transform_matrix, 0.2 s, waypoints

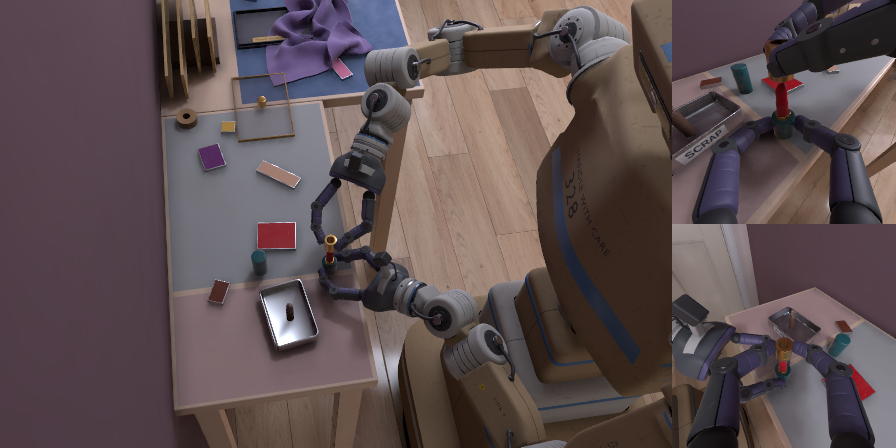R 457 -117 94, 49 75 -45, 84 -54 0, 15, tips 0 -16 146, 0 16 146. L 456 -110 17, 69 -64 -34, -68 -73 0, 20, tips 0 18 145, 0 -19 146. Base. Camera 565 471 1103, -10 -52 -85, -99 15 3
right matrix: 0.246 0.839 0.485 0.457 0.379 -0.544 0.748 -0.117 0.892 0.000 -0.452 0.094; gripper: 0.015; thumb: 0.000 -0.016 0.146; index: 0.000 0.016 0.146
left matrix: 0.252 -0.681 0.687 0.456 -0.233 -0.732 -0.640 -0.110 0.939 0.001 -0.343 0.017; gripper: 0.020; thumb: 0.000 0.018 0.145; index: 0.000 -0.019 0.146
base: 0.000 0.000 0.000

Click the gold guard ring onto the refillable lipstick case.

right matrix: 0.246 0.839 0.485 0.457 0.380 -0.544 0.748 -0.116 0.892 0.000 -0.452 0.089; gripper: 0.000; thumb: 0.000 -0.005 0.142; index: 0.000 0.000 0.139
left gripper: 0.006; thumb: 0.000 0.009 0.141; index: 0.000 -0.003 0.140
